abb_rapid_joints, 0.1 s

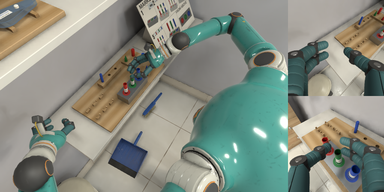R joints 85 67 -54 128 -121 38 -59, 505 8 139, 42 77 -48, 87 -50 -3, 17, tips 0 -18 146, 12 15 147, -12 17 147. L joints -8 83 56 121 -76 56 -98, 474 372 223, 70 -43 -57, -54 -84 -2, 29, tips 0 24 145, 12 -23 146, -12 -22 146. Torso joints 378. Base. Camera 64 391 790, 40 -41 -82, -73 -69 -2
T_ROB_R: MoveAbsJ [85.2,66.5,-53.9,127.6,-121.2,38.4,-58.9], vmax, fine, tool0;
T_ROB_R: g_MoveTo 16.6;
T_ROB_R: Set_thumb [0.0,-17.6,145.8];
T_ROB_R: Set_index [11.5,15.4,147.1];
T_ROB_R: Set_middle [-11.5,16.7,146.8];
T_ROB_L: MoveAbsJ [-8.1,82.6,56.3,121.4,-76.4,56.1,-98.4], vmax, fine, tool0;
T_ROB_L: g_MoveTo 28.8;
T_ROB_L: Set_thumb [0.0,23.6,145.3];
T_ROB_L: Set_index [11.5,-22.6,146.5];
T_ROB_L: Set_middle [-11.5,-22.1,146.2];
Set_torso [377.7];
Set_base [0.0,0.0,0.0];

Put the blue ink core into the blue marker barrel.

T_ROB_R: MoveAbsJ [86.3,66.7,-53.6,127.3,-119.6,38.8,-59.3], vmax, fine, tool0;
T_ROB_R: g_MoveTo 23.9;
T_ROB_R: Set_thumb [0.0,-21.7,145.7];
T_ROB_R: Set_index [11.5,19.7,147.1];
T_ROB_R: Set_middle [-11.5,20.4,146.7];
T_ROB_L: g_MoveTo 29.0;
T_ROB_L: Set_thumb [0.0,23.5,145.4];
T_ROB_L: Set_index [11.5,-23.4,146.4];
T_ROB_L: Set_middle [-11.5,-22.2,146.2];
